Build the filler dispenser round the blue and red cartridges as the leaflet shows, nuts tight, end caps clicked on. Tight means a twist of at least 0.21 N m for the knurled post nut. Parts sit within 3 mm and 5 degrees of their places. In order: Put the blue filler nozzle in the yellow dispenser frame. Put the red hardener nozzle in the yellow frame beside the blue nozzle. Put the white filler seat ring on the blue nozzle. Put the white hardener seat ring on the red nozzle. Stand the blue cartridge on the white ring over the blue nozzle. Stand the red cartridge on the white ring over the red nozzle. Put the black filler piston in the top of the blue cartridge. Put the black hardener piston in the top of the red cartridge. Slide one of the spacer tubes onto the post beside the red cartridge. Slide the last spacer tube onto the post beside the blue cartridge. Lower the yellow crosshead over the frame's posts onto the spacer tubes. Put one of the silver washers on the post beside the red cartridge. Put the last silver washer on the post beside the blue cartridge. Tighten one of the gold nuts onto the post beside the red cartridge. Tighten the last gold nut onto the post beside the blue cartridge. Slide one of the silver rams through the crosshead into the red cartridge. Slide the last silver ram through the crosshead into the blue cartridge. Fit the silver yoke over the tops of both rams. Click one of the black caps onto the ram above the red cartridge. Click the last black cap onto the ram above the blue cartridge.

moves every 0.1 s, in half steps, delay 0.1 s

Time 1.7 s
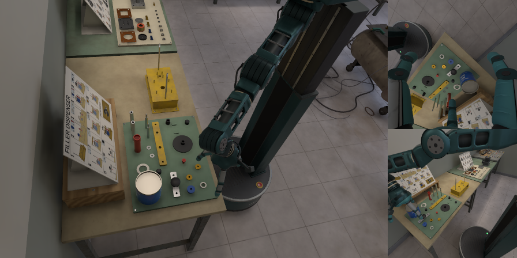C553 R551723370500600500409500458148t500416653i573542653m427542653e569645416

hold
B500500504
B502500514
B504500529
R502500499 B505500543
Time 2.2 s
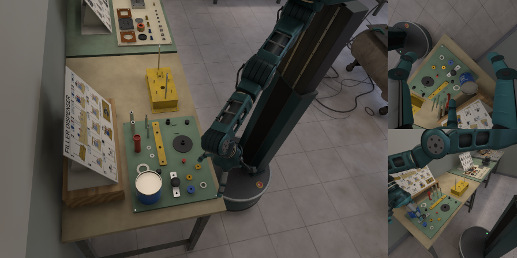C553 R554723368500600500410500456148t500416653i573542653m427542653e570645415

B506500556
R503500497 B507500566
B509501573
R503500499 B509501578
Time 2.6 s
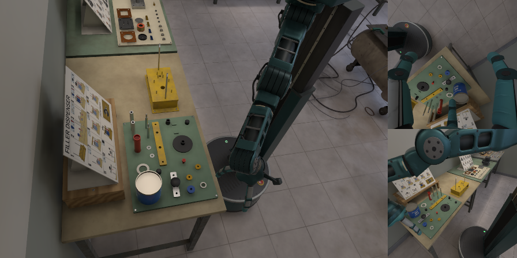C553 R574723355500600500419500442148t500416653i573542653m427542653e580644405

B509501579
B509501578
B509501574
B508501568
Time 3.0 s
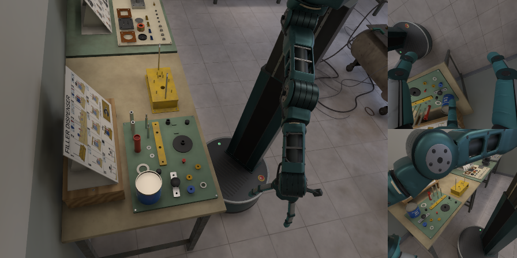C553 R603723344500600500434500425148t500416653i573542653m427542653e599645394

B507500558
R499500502 B505500545
B504500532
R496498501 B502500518
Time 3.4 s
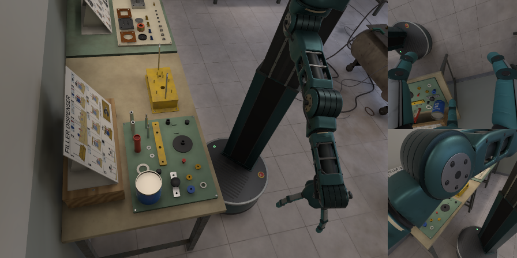C553 R625723340500600500446500416148t500416653i573542653m427542653e614645388

R496498501
R496500501
hold
hold
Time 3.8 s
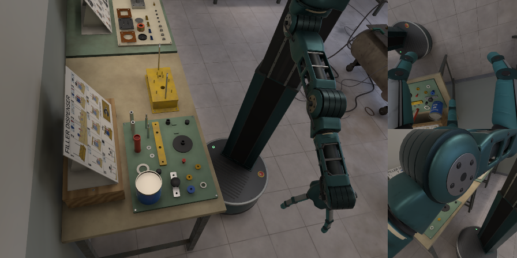C553 R628723340500600500448500415148t500416653i573542653m427542653e617645387

hold
hold
hold
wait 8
R499502499
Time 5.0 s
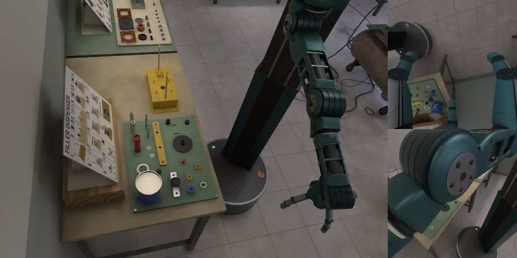C553 R627723340500600500448500415148t500416653i573542653m427542653e617644387

R493506496497498500500
R485518487490494498500
R472528477483490497500
R459542470479484495500
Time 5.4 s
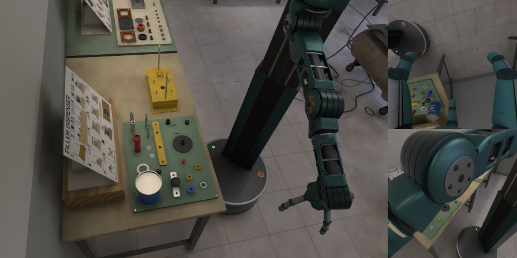C553 R625725338501600496450497414148t500416653i573542653m427542653e616645387

R447550462475478497500
R437558461468472498500e467554509
R429562461465466501500e463544511
R420566466463460502500e459552515
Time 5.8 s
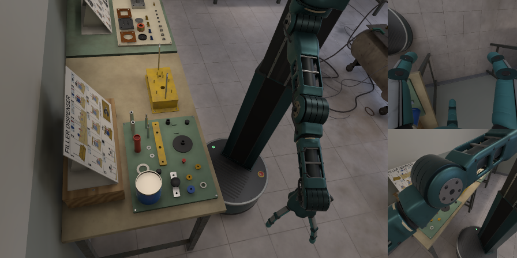C553 R614735330505597477465480409148t500416653i573542653m427542653e610655389

R413570473465454506500e457568528
R410566482464448509500
R408566494469444514500
R409566510473442518500
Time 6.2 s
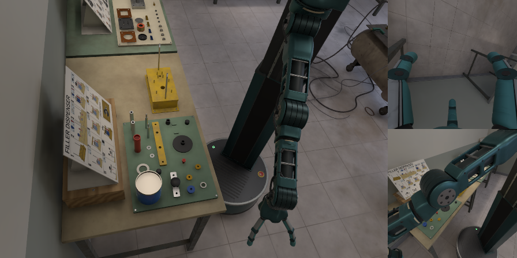C553 R597749325513589457498457410148t500416653i573542653m427542653e601667394

R412564524477442519500
R417562535483442522500
R422556543487442524500
R428552550493446524500
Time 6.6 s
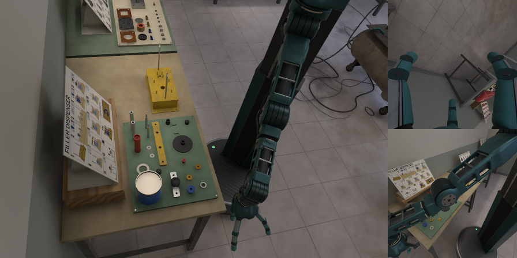C553 R579762330521585451540447425148t500416653i573542653m427542653e594681403

R437548553498452521500
R448540550500458520500
R457534545501466518500
R467526538503474514500
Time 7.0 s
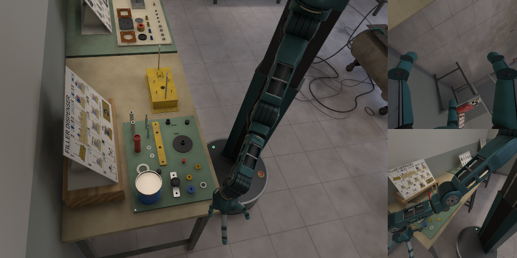C553 R567771341524587457569454444148t500416653i573542653m427542653e590690412

R477516525503482511500
R488508514
R497504506
R500500500500500500500
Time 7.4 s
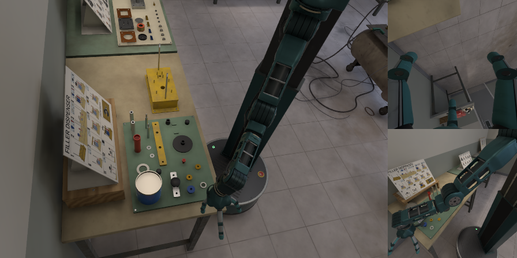C553 R563774345523589461578459452148t500416653i573542653m427542653e589694416

hold
hold
R490502513504494501500t500504500i496498500m504498500
R478506529507486504500t500510500i492495500m508495500
R468510545511478509500t500512500i490494500m510494500
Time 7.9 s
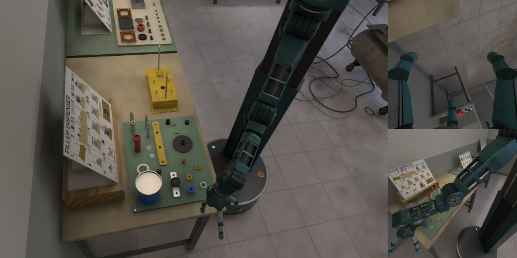C553 R562774346523590462578460453148t500417653i572541653m428541653e589694416

R462514553514472512500t500510500i491495500m509495500
R461512555515468513500t500507500i491495500m509495500
R462512553515468513500t500505500i491495500m509495500
R465512553514468514500t500505500i491495500m509495500
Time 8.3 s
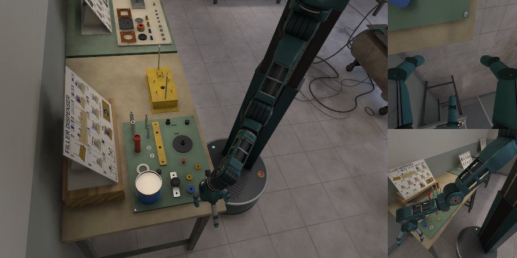C553 R555777356522594475589470465121t500431653i560534653m440534653e587697420

R464512552514468517500t500506500i491495500m509495500
R465512553514466517500t500507500i490494500m510494500
R462512553511466517500t500508500i490494500m510494500
R462514556510468519500t500508500i490494500m510494500
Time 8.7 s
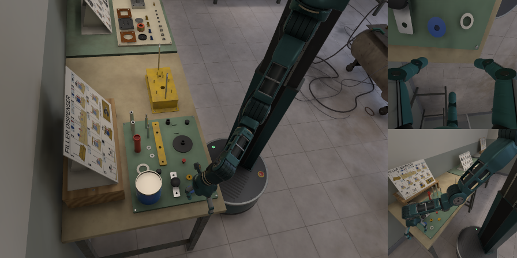C553 R547779368516598489597483485099t500438653i548528653m452528653e587701426

R462516559510470519500t500508500i490494495m510494495
R465518556508474517500t500508500i490494490m510494490
R467520549507478516500t500508500i490494486m510494486
R478528532504486510500t500511495i496498493m506497491
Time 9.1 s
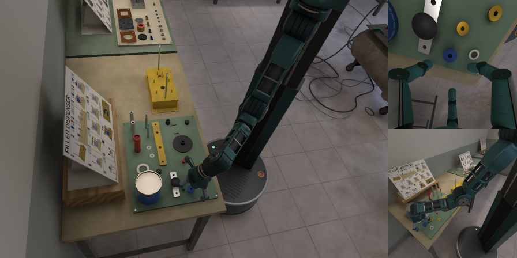C553 R539782379505600498600495505072t500448653i535520648m465520648e589707435

R488534517t500512490i497498493m503498493
R497526506t500512487i497498496m502499496
R500510500499500501500t500510491i498499498m501499498
Rt500505501i496498498m505497498
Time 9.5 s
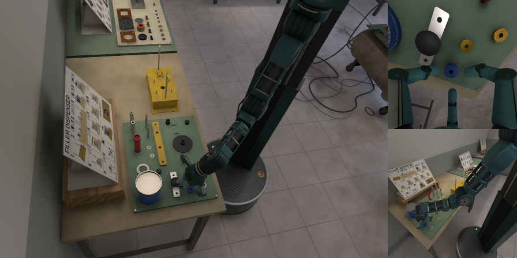C553 R536788384501600500599499512051t500463643i528516637m472516637e589708437

Rt500499500i500500499m501500500
Rt500501496
R500502500t500500498i499499500m501500500
R499512499t500499499i500500501m499501500
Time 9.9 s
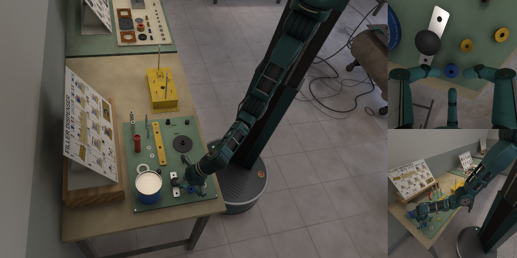C553 R536788384500600500599500512046t500467640i527515636m474515636e590709437

R497522497t500500499i499500500m501500500
R497526497t500502497i501501500m499501500
R499526499t500502498
R500520500
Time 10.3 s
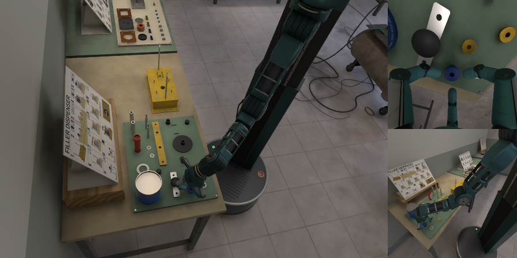C553 R536792384500600500599500512045t500468638i526515636m474515636e588707435

R501514501
R500506500
hold
hold
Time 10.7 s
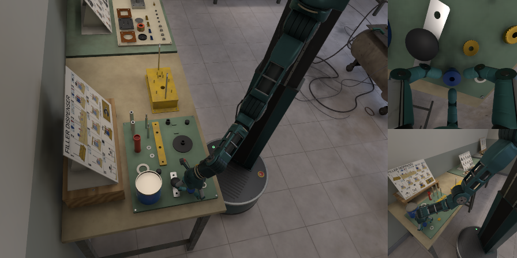C553 R536795384500600500599500512046t500469637i527516636m473516636e587706433

Rt500501499i498499500m502499500
Rt500503499i496498500m504498500
Rt500503500
Rt500505500i496498500m504498500
Rt500505500i496498500m504498500
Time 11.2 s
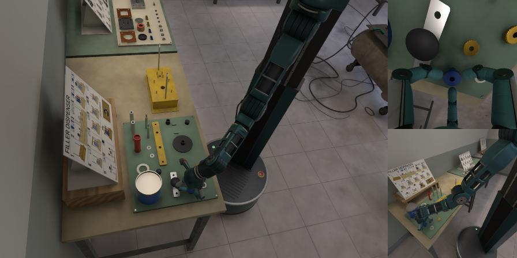C553 R536795384500600500599500512039t500472636i524514636m476514636e587706433

Rt500504500i496498500m504498500
Rt500503500i496498500m504498500
Rt500503500i496498500m504498500
Rt500498500i500500501m501499500
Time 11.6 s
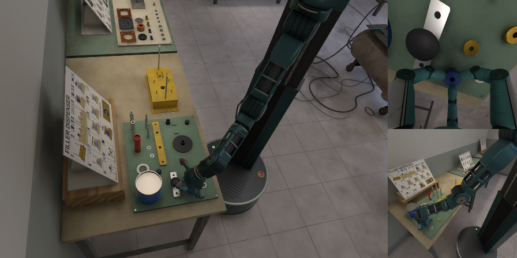C553 R536795384500600500599500512030t500476636i520512637m480511636e587706433

Rt500500499i498499498m502499499
R500500500t500502498i496497497m504498497
R500486500t500502499m503498498
R497468506t500503499
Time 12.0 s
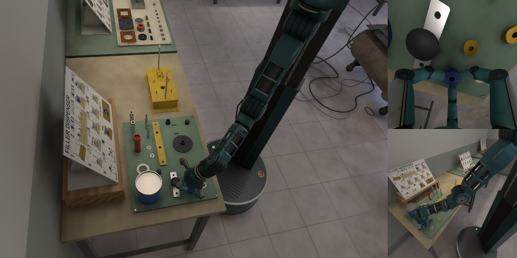C553 R536795384500600500599500512029t500476636i520511636m481511636e587706433

R493454524501504501500i497498499
R488450548501508501500t500502499
R482450573500512500500
R476450590499516499500t500503499i496497498m504498499
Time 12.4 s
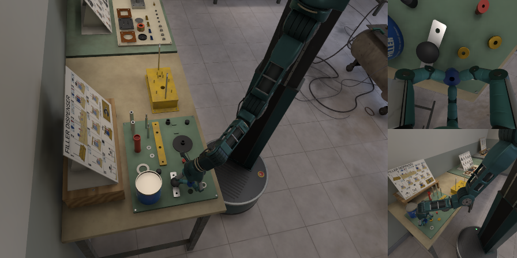C553 R534786390499600500600501508029t500476636i520511636m481511636e591711440

R473450599501518499500i495497497m504497498
R471450600501518499500t500503498
R471450600501520499500
R473450599500520500500
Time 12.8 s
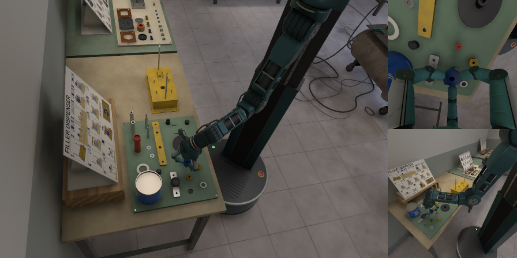C553 R529775410500600499600500496029t500476636i519511636m481511636e594716453

R473450599501520501500
R473450599503522500500
R473450599501522499500
R473450599501522499500
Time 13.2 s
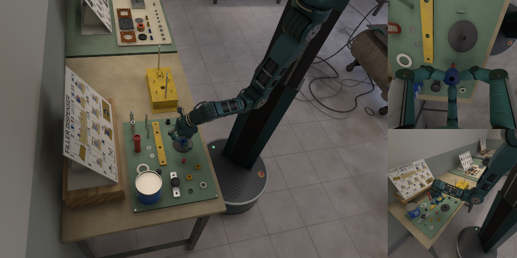C553 R523765430500600499598500481029t500476636i519511636m481511636e596718461

R471450600501522499500
R472450597501522499500
R472450597503522500500
R472450597503522500500
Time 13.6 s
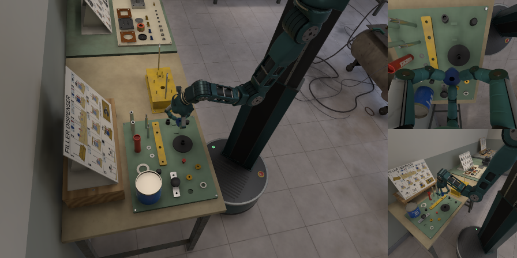C553 R518754451501600499594499466029t500476636i519511636m481511636e594718465

R473448599500522500500
R473448599500522500500t500503499i496498498m504498498
R473448599503520500500t500502499m503498498
R472450597503520500500
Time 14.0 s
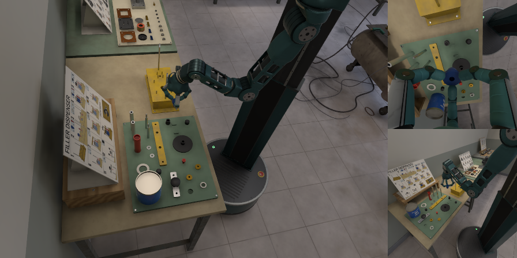C553 R512744471500600499587499452029t500476636i519511637m481511636e587716469

R473450599500518500500
R473450599500518500500
R471450600501518499500
R471454600503518500500
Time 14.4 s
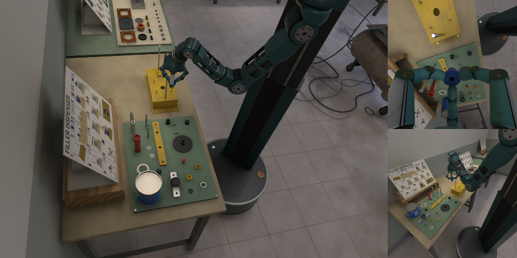C553 R506734491500600499580499441029t500476636i519511637m481511636e577712475

R471468603501516499500
R473486604500516500500
R471500603501516501500
R474508597501514501500
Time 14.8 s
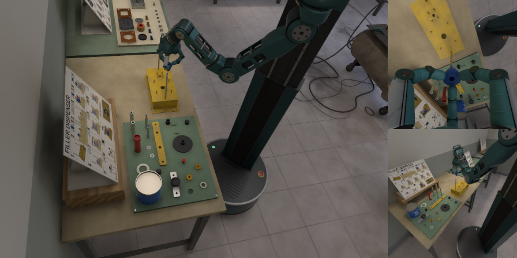C553 R500728512501600499573499431029t500476636i519511637m481511636e568706484

R479510576501510501500t500503499m504498498
R486510552501506501500t500503498i495497497
R491506525
Rt500502499i497498498m503498498
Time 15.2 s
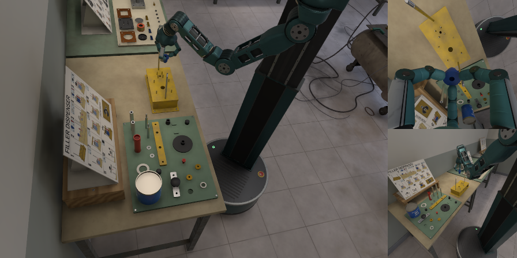C553 R497730527501600499568499427029t500476636i519511636m481511636e564701492

hold
hold
R501500499
hold
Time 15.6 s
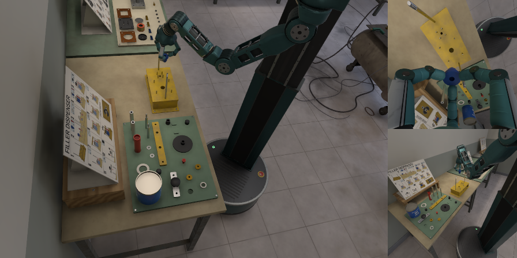C553 R496730527500600500568500427029t500476636i519511636m481511636e564701493

R500506500
R500518500e500516500
R501532499e499532501
R501544499e500544500
R500550500e501546499
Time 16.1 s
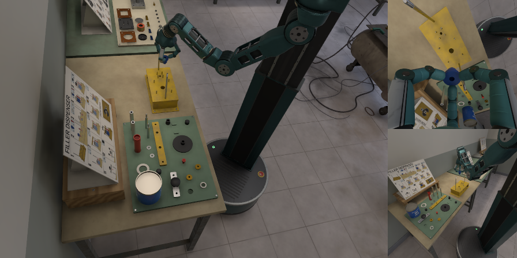C553 R496734527500600500568499427029t500476636i519511636m481511636e564704492

R500552500e501546499
R500546500e500544500
R500542500e500542500
R500542500e500542500
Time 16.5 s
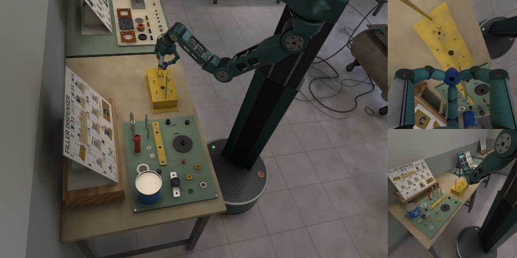C553 R496744527500600500568499427029t500476636i519511636m481511636e564713492

R500540500e499542501
R500540500e499542501
R500542500e500542500
R500542500e500542500
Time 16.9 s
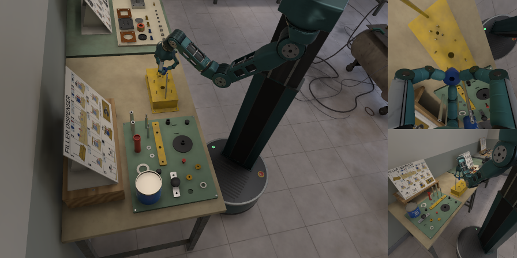C553 R496753527500600500568500427029t500476636i519511636m481511636e564722492

R500542500e499542501
R500540500e499542501
R500542500e500542500
R500540500e500542500
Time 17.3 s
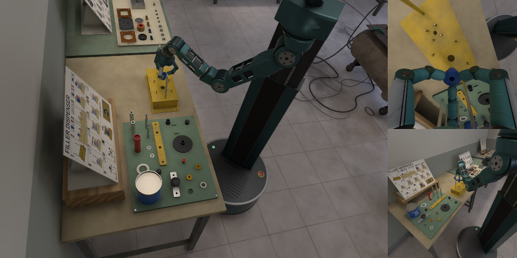C553 R496762527500600500568499427029t500476636i519511636m481511636e564731492

R500538500e499542501
R501530499e496540501
R500520500e496528501
R500508500
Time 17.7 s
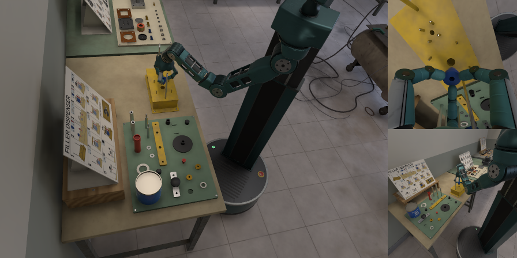C553 R496769527500600500568500427029t500476636i519511636m481511636e564739492

hold
hold
hold
hold
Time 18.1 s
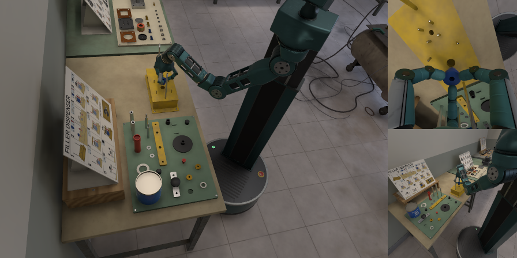C553 R496770527500600500568500427029t500476636i519511636m481511636e564741492

R499518504499502499500
R500534508
R500540508
R500536506
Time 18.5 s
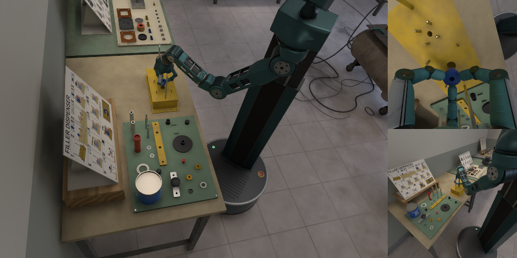C553 R496775528501600499568498426029t500476636i519511636m481511636e564741493

R500532503
R500530500
R501530499
R500528500
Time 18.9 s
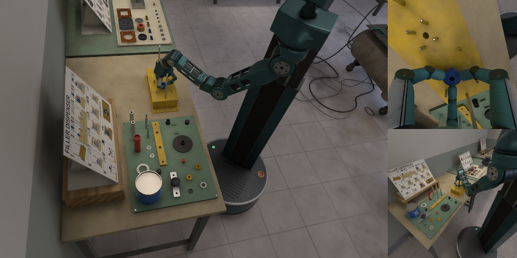C553 R496781528501600499568499426029t500476636i519511636m481511636e566742492

R500520500
R500510500
R500504500
hold
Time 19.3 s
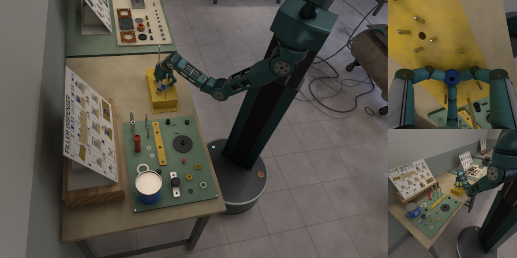C553 R496785529501600499568499426029t500476636i519511636m481511636e567743492

hold
Rt500501499i498499499m501499499
Rt500500501i500500501m500500501
Rt500499500i501501500m499501500
Rt500498500i502501500m498501500
Rt500497500i503502500m497502500
R500500500t500496500i503502500m497502500
Rt500494500i506503500m494504500
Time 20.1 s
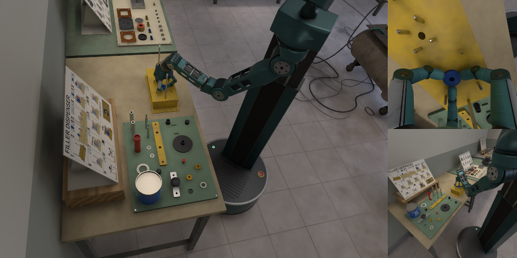C553 R496785529501600499568499426034t500473636i522513637m479512636e567743492

Rt500496500
hold
hold
R500492500
